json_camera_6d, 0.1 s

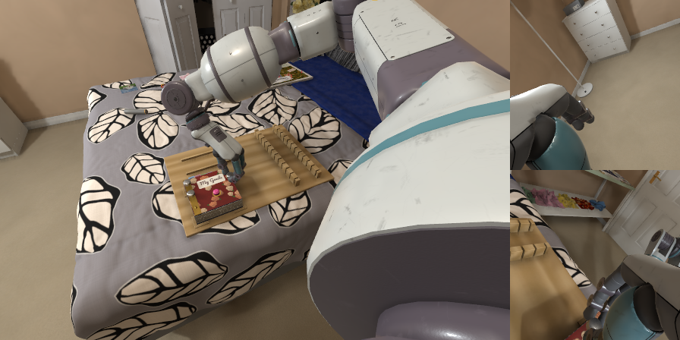R -79 7 700, 0 71 71, 81 41 -41, 11, tips 22 43 152, 34 73 154, 9 75 154. L -713 202 115, 0 71 71, 87 35 -35, 119, tips 22 14 152, 30 -130 154, 6 -130 154. Base. Head -60 45. Camera 1302, 0 -71 -71
{"right": {"position": [-0.079, 0.007, 0.700], "rotation": [0.582, -0.572, 0.577, 0.813, 0.412, -0.411], "gripper": 0.011, "thumb": [0.022, 0.043, 0.152], "index": [0.034, 0.073, 0.154], "middle": [0.009, 0.075, 0.154]}, "left": {"position": [-0.713, 0.202, 0.115], "rotation": [0.498, -0.613, 0.614, 0.867, 0.355, -0.350], "gripper": 0.119, "thumb": [0.022, 0.014, 0.152], "index": [0.030, -0.130, 0.154], "middle": [0.006, -0.130, 0.154]}, "base": [0.000, 0.000, 0.000], "head": [-1.048, 0.784]}

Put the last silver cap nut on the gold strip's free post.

{"right": {"position": [-0.124, 0.039, 0.669], "rotation": [0.218, -0.687, 0.694, 0.976, 0.141, -0.168], "gripper": 0.000, "thumb": [0.024, 0.059, 0.147], "index": [0.033, 0.065, 0.151], "middle": [0.009, 0.066, 0.151]}, "left": {"position": [-0.714, 0.205, 0.118], "rotation": [0.499, -0.613, 0.613, 0.867, 0.352, -0.353], "gripper": 0.119, "thumb": [0.022, 0.014, 0.152], "index": [0.030, -0.130, 0.154], "middle": [0.006, -0.130, 0.154]}, "base": [0.000, 0.000, 0.000], "head": [-1.046, 0.785]}
